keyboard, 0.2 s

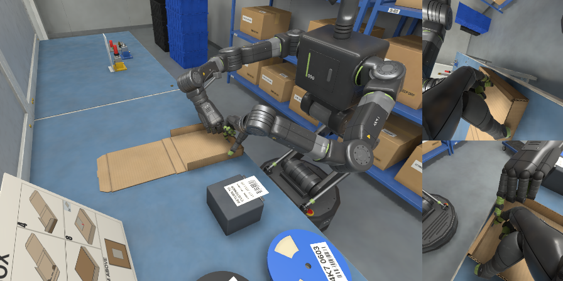R 41 561 778, 21 92 33, 53 17 -83, 65, tips 18 -9 122, 15 98 125, 6 43 74, -10 40 66, -21 39 59. L 79 544 677, -43 90 9, -4 8 -100, 72, tips 15 12 122, 13 -107 123, 6 -43 74, -10 -40 66, -22 -39 59. Base. Camera 1386, 1 62 78, 100 -2 0

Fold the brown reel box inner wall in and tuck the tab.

R> r1 x3 index 1 -2 1 L> x15 thumb 1 -1 0 index 1 2 0
